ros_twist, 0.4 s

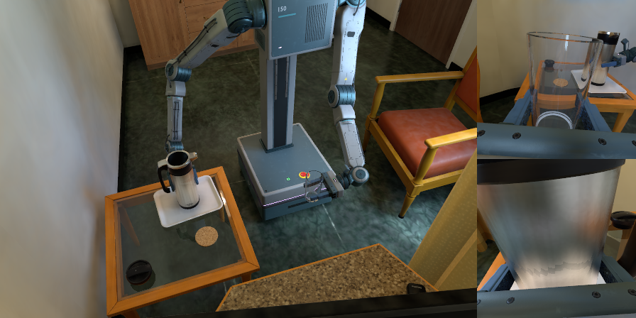R 287 -600 538, 96 3 -28, 3 -100 0, 101. L 560 -120 608, -5 -99 -11, -100 5 0, 61. Camera 1348 -585 1692, -69 16 -70, 28 96 -6

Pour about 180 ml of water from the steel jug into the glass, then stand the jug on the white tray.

right_twist: {linear: {x: 0.010, y: 0.009, z: 0.040}, angular: {x: 0.00, y: 0.00, z: 0.06}}
right_gripper: {position: 0.090}
left_twist: {linear: {x: 0.000, y: 0.000, z: 0.000}, angular: {x: 0.00, y: 0.00, z: 0.00}}
left_gripper: {position: 0.051}
